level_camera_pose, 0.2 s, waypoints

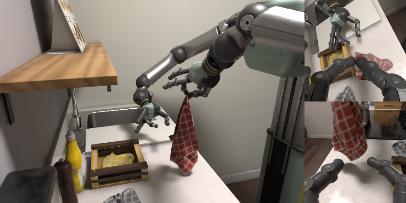R 32 398 840, 41 21 -89, -91 -3 -42, 35, tips 0 -27 145, 23 101 130, 0 26 147, -23 103 129. L 122 220 708, -29 70 65, 88 46 -11, 0, tips 0 10 145, 23 -78 145, 0 -6 146, -23 -79 145. Base. Camera 1465, 0 33 94, 100 1 0
R508599460541521411409497458035t500500500i500500500m500500500r500500500 L530555427471570565588546489000t500500500i500500500m500500500r500500500 B500500500

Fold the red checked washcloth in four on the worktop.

R509599460542521412410498456036i500502499r500500499 L530555426479570568586546479000t500473484m500539471
